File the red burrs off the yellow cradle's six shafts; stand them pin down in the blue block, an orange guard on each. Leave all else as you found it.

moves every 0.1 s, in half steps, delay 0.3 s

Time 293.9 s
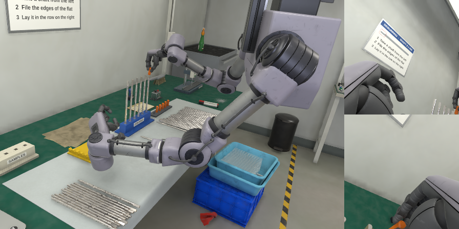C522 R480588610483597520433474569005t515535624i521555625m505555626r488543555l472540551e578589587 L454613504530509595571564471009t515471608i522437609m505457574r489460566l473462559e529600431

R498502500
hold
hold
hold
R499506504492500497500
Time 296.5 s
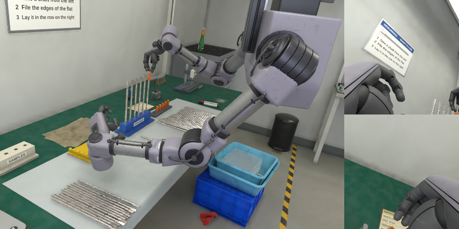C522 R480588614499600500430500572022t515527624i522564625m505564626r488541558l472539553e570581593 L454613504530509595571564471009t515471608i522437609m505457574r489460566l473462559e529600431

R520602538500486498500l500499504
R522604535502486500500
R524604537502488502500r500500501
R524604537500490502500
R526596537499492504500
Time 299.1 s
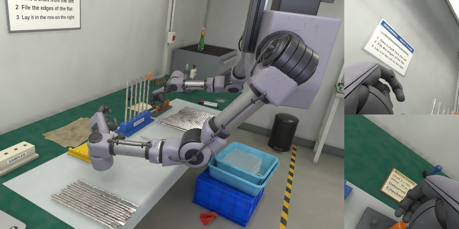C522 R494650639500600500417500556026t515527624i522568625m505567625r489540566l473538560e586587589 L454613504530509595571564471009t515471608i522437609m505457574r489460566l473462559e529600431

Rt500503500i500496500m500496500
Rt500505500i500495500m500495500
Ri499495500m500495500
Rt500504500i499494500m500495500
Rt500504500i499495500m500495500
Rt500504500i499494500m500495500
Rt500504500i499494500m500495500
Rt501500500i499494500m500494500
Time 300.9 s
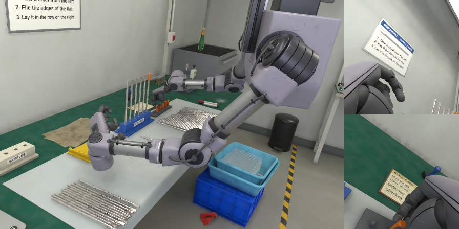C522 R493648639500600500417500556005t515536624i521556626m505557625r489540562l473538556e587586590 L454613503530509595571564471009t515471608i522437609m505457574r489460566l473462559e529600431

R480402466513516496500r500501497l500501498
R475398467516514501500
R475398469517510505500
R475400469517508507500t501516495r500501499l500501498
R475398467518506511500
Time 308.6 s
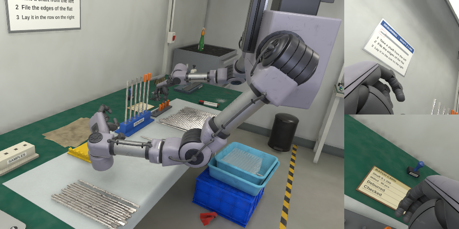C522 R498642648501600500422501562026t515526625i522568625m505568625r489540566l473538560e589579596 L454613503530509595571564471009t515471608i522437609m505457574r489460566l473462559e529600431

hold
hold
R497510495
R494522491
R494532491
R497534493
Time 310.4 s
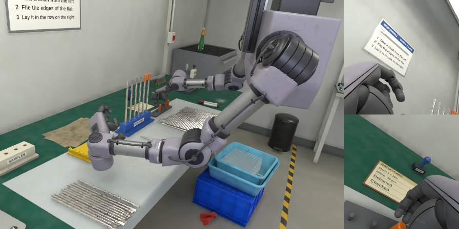C522 R497650647500600500422500562018t515531625i522564625m505564625r489540566l473538560e586585591 L454613503530509595571564471009t515471608i522437609m505457574r489460566l473462559e529600431

Rt500505500i500495500m500495500
Rt501500500i500495500m500497500
Ri499494500m500500499
Rt501507498i500498499m500497498
Rt501515496i500497498m500495498r500500498l500500498
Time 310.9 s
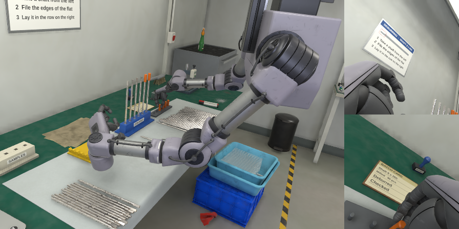C522 R497650647500600500422500562009t515535625i521558626m505559626r489540566l473538560e586585591 L454613503530509595571564471009t515471608i522437609m505457574r489460566l473462559e529600431

Rt501517495i500497498m500494498r500500497
R500498500t501514496i500495498l500500497
R500486500m500492497r500500497
R498468500t500512496i500494498r500500497l500500498
R497448495502500500500l500500498
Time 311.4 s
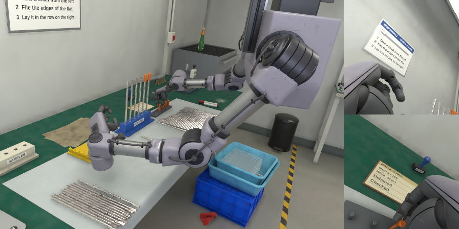C522 R497650647500600500422500562006t515537625i521557625m505558626r489540564l473538558e586585591 L454613503530509595571564471009t515471608i522437609m505457574r489460566l473462559e529600431

R494434491506500499500t500513495i499493497r500500497l500500498
R482420474512498500500t501514495m500492496l500500498
R471412460516496503500t501516494i499492497m500491495r500501497l500501498
R462408452517496505500t501517493m500490495l500501498
R460410454513498504500t501517494r500501498l500501498
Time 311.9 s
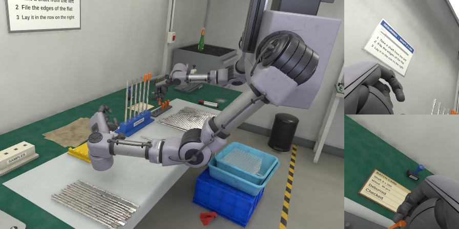C522 R496638645500600504422498562006t515537624i521557625m505558626r489540560l473538555e590579596 L454613504530509595571564471009t515471608i522437609m505457574r489460566l473462559e529600431

R457408456509500504500r500501498l500501498
R459408456509500506500
R461408454507498505500
R464408453505496505500
R466408453505496505500
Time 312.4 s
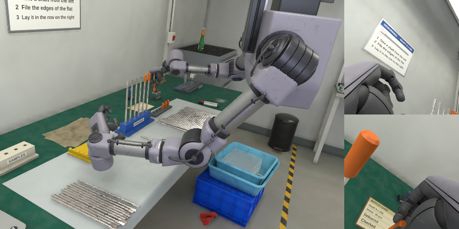C522 R486614634496599516421487560005t515537624i521557625m505558625r488542556l472539552e590575599 L454613504530509595571564471009t515471608i522437609m505457574r489460566l473462559e529600431

R470410450505496507500
R476414441504494509500
R480422433504490511500
R484436420505486515500
R490456409507484519500
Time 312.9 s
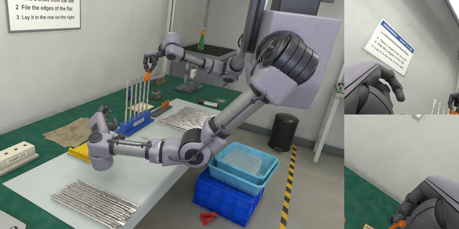C522 R477590621489597521420479557005t515537624i521557625m505558625r488542556l472539551e581577597 L454613503530509595571564471009t515471608i522437609m505457574r489460566l473462559e529600431

R501486403504482525500
R509510408501482527500
R515524426498484522500
R514528446497488516500
R509526471499492508500
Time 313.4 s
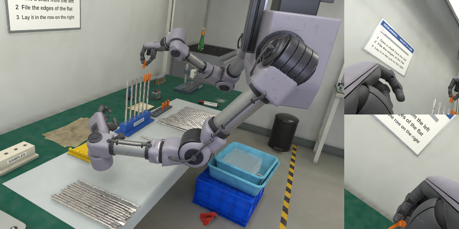C522 R474578599470593523419463545005t515537624i521557625m505558625r488542556l472539551e576586590 L454613503530509595571564471009t515471608i522437609m505457574r489460566l473462559e529600431

R502522488
hold
hold
R500500502
hold
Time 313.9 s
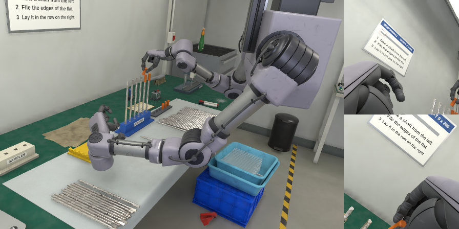C522 R476584589460589520420455539005t515537624i521557625m505558625r488542556l472539551e586593583 L454613504530509595571564471009t515471608i522437609m505457574r489460566l473462559e529600431

R500502500
R498510502502502500500
R493516503506504499500
R489514502
R487506504503502496500
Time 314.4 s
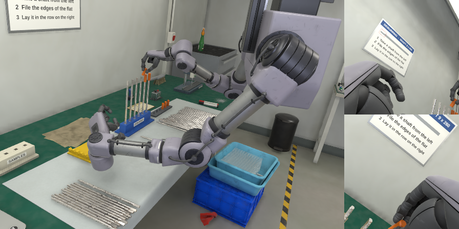C522 R476585590460589520420455539005t515537624i521557625m505558625r488542556l472539551e586593583 L454613504530509595571564471009t515471608i522437609m505457574r489460566l473462559e529600431

R488502508496500489500
R486500508489500480500 L500500502
R486502508485500471500
R485502505484500467500
R487504506484500467500
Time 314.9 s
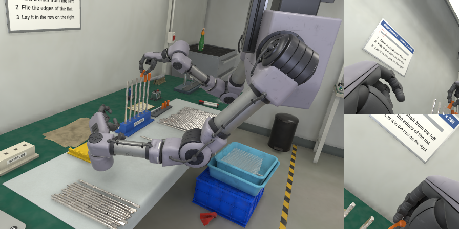C522 R474587591465591521418459540005t515537624i521557625m505558625r488542556l472539551e581598577 L454613503530509595571564471009t515471608i522437609m505457574r489460566l473462559e529600431

R489506504487500471500
R493506503490500478500
R496506501495500485500
R500504500497500493500
hold
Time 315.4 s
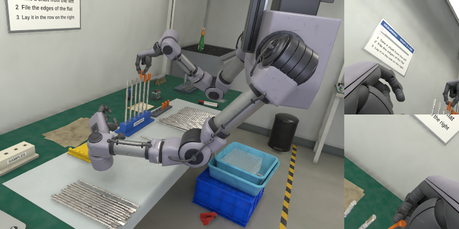C522 R472589592491599508411488543005t515537624i521557625m505558625r488542556l472539551e563595576 L454613504530509595571564471009t515471608i522437609m505457574r489460566l473462559e529600431

hold
hold
hold
hold
R498508502498500498500
R498516502497500495500
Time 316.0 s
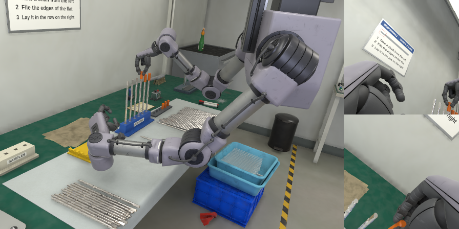C522 R472589592495600506410493544005t515537624i521557625m505558625r488542556l472539551e559594575 L454613504530509595571564471009t515471608i522437609m505457574r489460566l473462559e529600431

R498522502
R500524500
R502522500
R500514500
R500506502
R500502500
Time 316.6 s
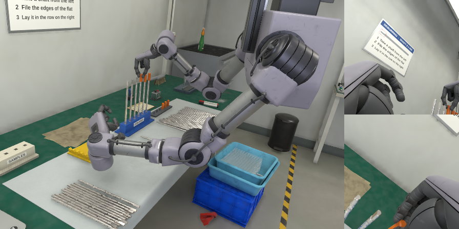C522 R471593592497600505410496544005t515537624i521557625m505558625r488542556l472539551e560595575 L454613504530509595571564471009t515471608i522437609m505457574r489460566l473462559e529600431

hold
hold
R500502500500502500500t501513496i500494498m500493497r500501500l500501500
R500502500500504500500t500504499i500498499m500498499
R500502500500506500500t500499500i500501500m500501500r500499500l500499500
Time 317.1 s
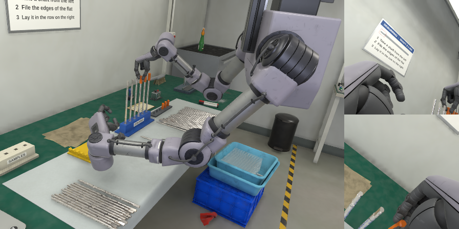C522 R471595592497600505410495544005t515537624i521557625m505558625r488542556l472539551e561596574 L454613504530509595571564471009t515471608i522437609m505457574r489460566l473462559e529600431

R500500498498506500500r500499500l500499500
R500494498t500499500i500501500m500501500
R500484502500498500500i500501500m500501500
R501466508502496498500t500498500i500503500m500503500
R502454521501496494500t500493499i501508500m500507499r500499503l500499502
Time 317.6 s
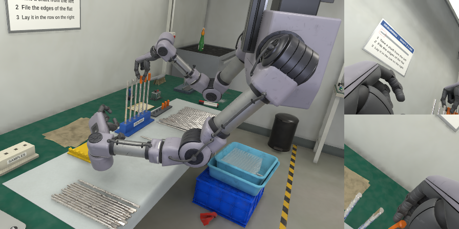C522 R471595592498600504412496547009t514535625i521558625m505559625r488542556l472539551e560596573 L454613504530509595571564471009t515471608i522437609m505457574r489460566l473462559e529600431

R507462552502502490500t500491499i501510500m500509499r500499505l500499505
R516480582501508484500t501493500i501506500m500505500r500499508l500498505
R525496598501514484500r500499506l500499505
R529508601499516484500r500500505l500500504
R530530593498514487500
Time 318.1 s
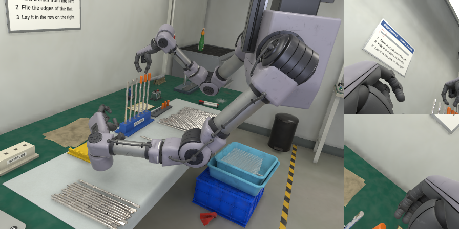C522 R473587602505600505412501548026t515527624i522567625m505568625r489540561l473538555e558587583 L454613503530509595571564471009t515471608i522437609m505457574r489460566l473462559e529600431

R531550585497512491500r500500502
R533570575497512495500
R529580566496512499500
R526588558496510501500
R527588554497508506500
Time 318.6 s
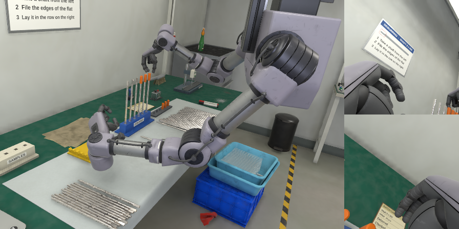C522 R481594624515599502419511557027t515526624i522567625m505568625r489540566l473538559e565578594 L454613504530509595571564471009t515471608i522437609m505457574r489460566l473462559e529600431

R529590554499508508500
R531588552498506510500
R535586551500506510500
R541586554502508511500
R542576550502508511500
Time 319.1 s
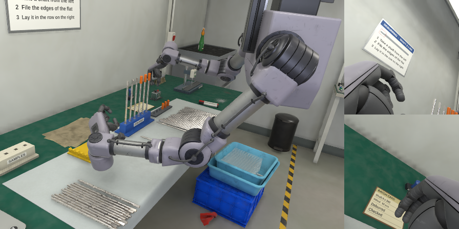C522 R488616638512599497423511563027t515526624i522567625m505568625r489540566l473538559e578576598 L454613504530509595571564471009t515471608i522437609m505457574r489460566l473462559e529600431

R542570548502506511500
R539556542504504509500
R535544533505504507500
R525528521503502505500
R514516513
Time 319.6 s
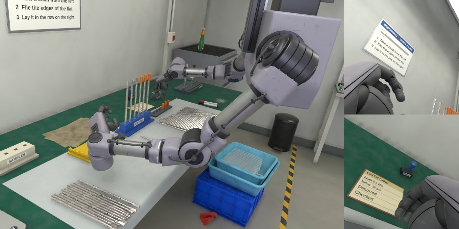C522 R498637652503600498426504568027t515526624i522567625m505568625r489540566l473538559e586576598 L454613503530509595571564471009t515471608i522437609m505457574r489460566l473462559e529600431

R505506507502500502500
R500502502
hold
R500500500
R500502500
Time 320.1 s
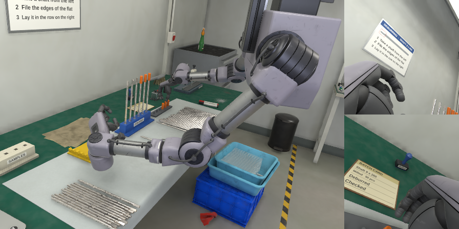C522 R502642656500600500427500568027t515526624i522567625m505568625r489540566l473538559e589577598 L454613504530509595571564471009t515471608i522437609m505457574r489460566l473462559e529600431

R497510495
R493522493
R493530493
R497534495
R498526498
R500518498
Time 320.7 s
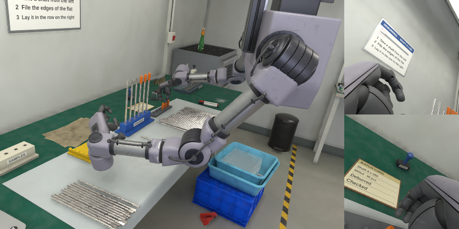C522 R502644655500600500427500568027t515526624i522567625m505568625r489540566l473538559e588579596 L454613504530509595571564471009t515471608i522437609m505457574r489460566l473462559e529600431

R500508500
hold
hold
hold
Rt500504500i500498500m500497500
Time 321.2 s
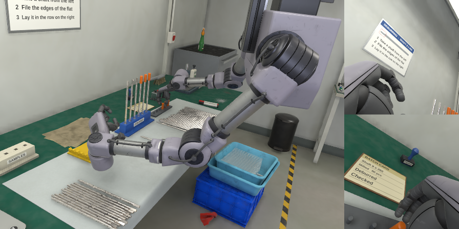C522 R501650655500600500427500568027t515526624i522567625m505568625r489540566l473538559e585583593 L454613504530509595571564471009t515471608i522437609m505457574r489460566l473462559e529600431

Rt500505500i500496500m500495500
Rt500505500m500495500
Rt500505500i500496500m500495500
Rt500505500i500496500m500495500
Ri500496500m500495500
Rt500505500i500496500m500495500
Rt500503500i500496500m500497500
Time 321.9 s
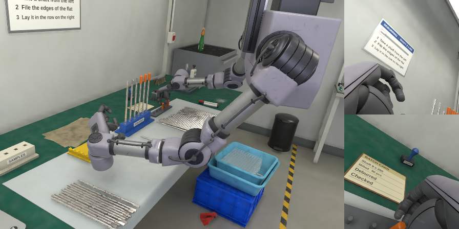C522 R501650655500600500427500568017t515531625i522563625m505562625r489540566l473538559e585583593 L454613504530509595571564471009t515471608i522437609m505457574r489460566l473462559e529600431

Rt500500499i500496500m500500499
Ri500495500m500500499
Rt500505499i500499500m500497499
Rt501512497i500498499m500494498r500500498l500500499
Rt501516496i500497498m500492497r500500497l500500497
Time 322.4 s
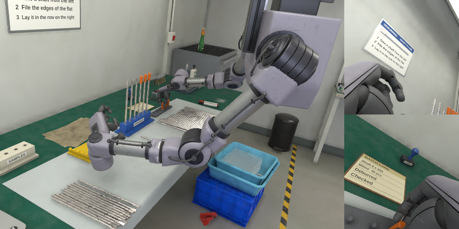C522 R501650655500600500427500568009t515534625i521558625m505558626r489540566l473538559e585583593 L454613504530509595571564471009t515471608i522437609m505457574r489460566l473462559e529600431

Rt501514496i500496498
R500492500t500512496i500496498r500500497
R500478500m500491496r500500497l500500498
R496458497500500498500l500500498
R491442492503498496500r500500497l500500498
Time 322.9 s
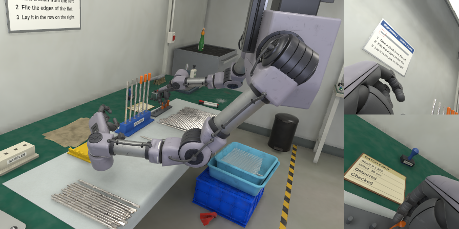C522 R501650655500600500427500568005t516537624i521556625m505558626r489540564l473538557e585583593 L454613504530509595571564471009t515471608i522437609m505457574r489460566l473462559e529600431

R479428480505496495500t500512496l500501498
R468418464507492493500t500514495i500496498m500490495r500501497l500501498
R458412452510490492500t501516495i500495499m500489495l500501498
R455412447509490494500t501516494r500501498l500501498
R457414447509492497500r500501498
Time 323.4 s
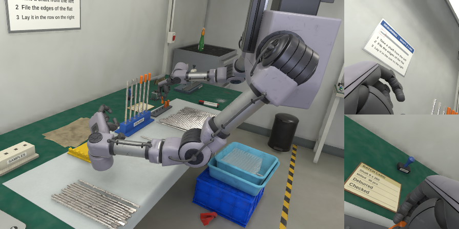C522 R499638653502600502426500568005t516537624i521556624m505558626r489540559l473538554e589577597 L454613504530509595571564471009t515471608i522437609m505457574r489460566l473462559e529600431

R457414445508492499500i500495498m500488494
R457418444506490503500
R458418442505490505500
R460416438507490507500
R462420438506490511500
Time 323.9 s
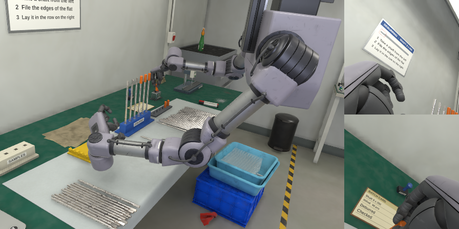C522 R488613638505599512421497561004t516538624i521555625m505558626r488542556l472540551e584574600 L454613504530509595571564471009t515471608i522437609m505457574r489460566l473462559e529600431

R465422435506488513500
R466422431503486515500
R468428427503486515500
R472432420505484519500
R478448411504480521500
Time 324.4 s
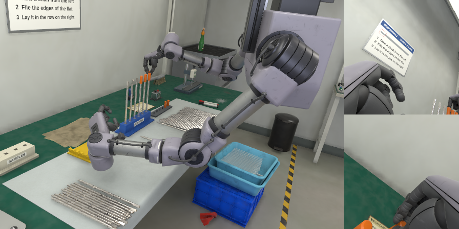C522 R478594624496598517416487553004t516538624i521555624m505558626r488542556l472540551e579576598 L454613504530509595571564471009t515471608i522437609m505457574r489460566l473462559e529600431

R485464402504478525500
R494486397501476527500
R504506399500476524500
R511520415498480520500t500515495m500487494r500501500l500501499
R514526433497484516500
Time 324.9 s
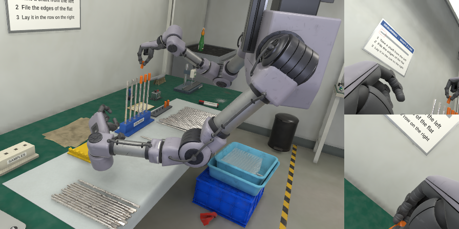C522 R471578602475595519413470539004t516538624i521555624m505558626r488542556l472540551e573584591 L454613504530509595571564471009t515471608i522437609m505457574r489460566l473462559e529600431

R511526459496490511500
R506524481
R501518496500498502500
R498508500
hold
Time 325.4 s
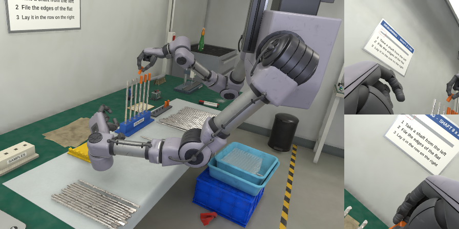C522 R473583582457589513414455525004t516537624i521555624m505558626r488543556l472541551e583595580 L454613504530509595571564471009t515471608i522437609m505457574r489460566l473462559e529600431

hold
hold
R496508501503502496500
R490516500505504493500
R486514498
